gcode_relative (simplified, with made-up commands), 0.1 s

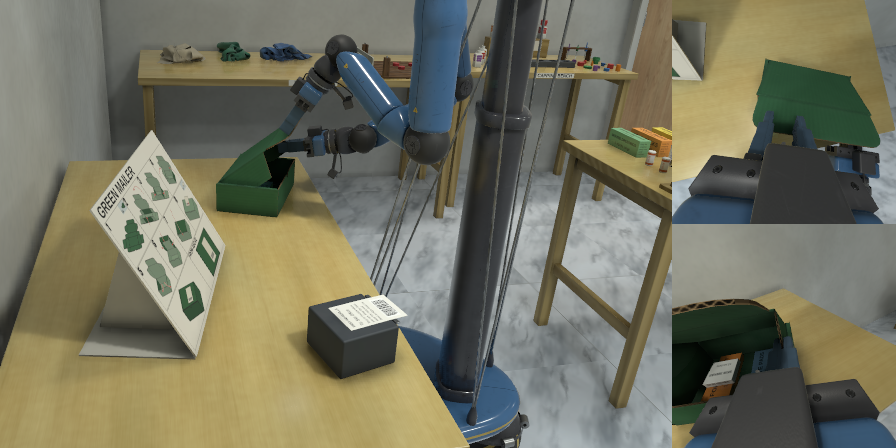R 435 -127 112, 98 -2 -20, -2 -100 -2, 2. L 394 40 221, 53 0 -85, 0 -100 0, 30. Base. Camera 128 1591 671, 8 -91 -41, -99 -11 6

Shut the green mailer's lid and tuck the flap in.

T1 G91 G1 X0.0 Y-0.1 Z0.5 A0.0 B0.0 C0.0 S0.0
T2 G91 G1 X-6.4 Y0.1 Z-11.2
